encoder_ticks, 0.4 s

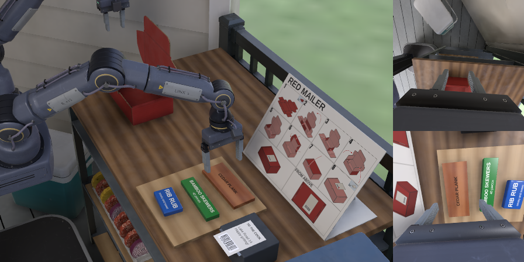R joints 20 50 -9 50 -19 69 -112, 581 -503 955, 0 -14 -99, -100 -4 0, 99. L joints -38 54 -75 73 -146 -78 62, 550 255 1055, 0 0 -100, 100 0 0, 48. Torso joints 547. Base. Camera -73 -1542 2043, 37 69 -62, 88 -47 1
2274,2615,1943,2616,1830,2834,772,99,1621,2662,1196,2881,387,1156,2751,48,547,0,0,2048

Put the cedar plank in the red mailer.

2295,2641,1947,2558,1835,2853,747,99,1621,2662,1195,2881,387,1156,2752,48,547,0,0,2048
